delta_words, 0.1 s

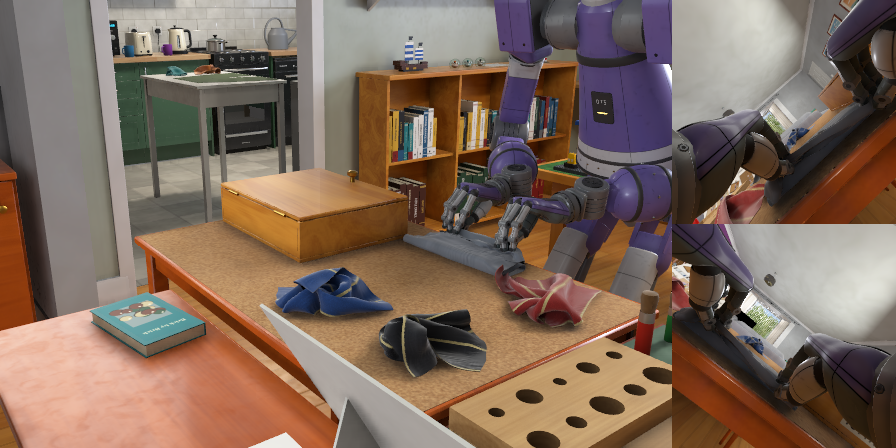R 250 432 1345, -59 70 -40, -52 -71 -48, 0, tips 15 38 125, 22 51 126, 3 46 125, -12 47 122. L 318 423 1213, -58 70 -41, 67 70 25, 0, tips 16 -39 125, 21 -52 126, 5 -49 127, -13 -47 121. Base. Camera 1239, 0 30 95, 100 1 0

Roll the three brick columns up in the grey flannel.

R right 0 open 1t503523489i498487494m502498497r499505500 L down 1 tipaway 0 open 1t502476489i499512494m499505495r500495501 B500500500
